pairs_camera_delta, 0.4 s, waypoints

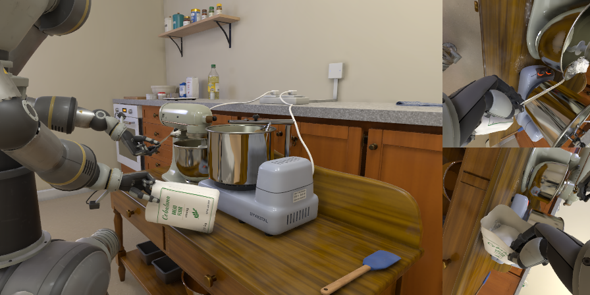R -180 146 839, 85 47 -24, 35 -18 92, 0, tips 13 33 104, 20 43 105, 5 44 105, -9 36 46, -18 35 43. L -222 -10 1015, 100 -3 -6, -5 -93 -35, 0, tips 12 -35 104, 20 -44 106, 5 -44 105, -9 -36 47, -18 -36 43. Camera 408, -1 -98 -18

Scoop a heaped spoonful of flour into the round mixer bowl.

R: position x=+1 y=+1 z=+0 rotation rx=+0.0 ry=+0.2 rz=+0.4 thumb thumb_x=+5 thumb_y=+16 thumb_z=-7 index index_x=-2 index_y=-9 index_z=-4 middle middle_x=-1 middle_y=-7 middle_z=-3 ring ring_x=+0 ring_y=+0 ring_z=+1 little little_x=+0 little_y=+0 little_z=+0 | L: position x=+19 y=+5 z=+51 rotation rx=-2.8 ry=-1.5 rz=+0.7 thumb thumb_x=+1 thumb_y=-20 thumb_z=-9 index index_x=-4 index_y=+15 index_z=-8 middle middle_x=+0 middle_y=+5 middle_z=-2 ring ring_x=+0 ring_y=+1 ring_z=+0 little little_x=+0 little_y=+0 little_z=+0
